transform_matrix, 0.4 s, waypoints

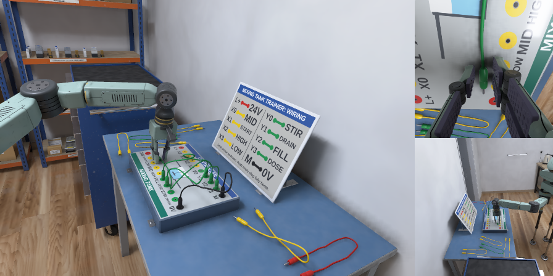R 816 32 71, 0 17 -99, -97 25 4, 25. Base. Camera 302 -663 560, 67 61 -43, 69 -72 6
matrix: -0.256 -0.967 0.002 0.816 -0.953 0.253 0.167 0.032 -0.161 0.041 -0.986 0.071; gripper: 0.025
base: 0.000 0.000 0.000

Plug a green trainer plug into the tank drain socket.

matrix: -0.256 -0.967 0.001 0.816 -0.953 0.253 0.167 0.033 -0.162 0.042 -0.986 0.070; gripper: 0.000
base: -0.001 0.000 0.000
